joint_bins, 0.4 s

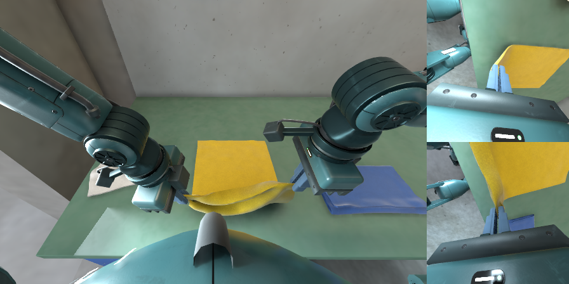R joints 99 55 -83 142 100 -95 -1, 290 -173 987, 9 0 -100, 100 -1 9, 5. L joints 147 15 -142 141 111 -21 173, 285 68 938, 9 -25 -97, 98 -13 12, 3. Torso joints 356. Base. Head 0 45. Camera 110 0 1286, 71 0 -71, 0 -100 0

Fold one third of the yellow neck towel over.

127 129 127 130 128 129 129 16 130 123 125 129 131 134 127 0 128 128 128 128 128 128
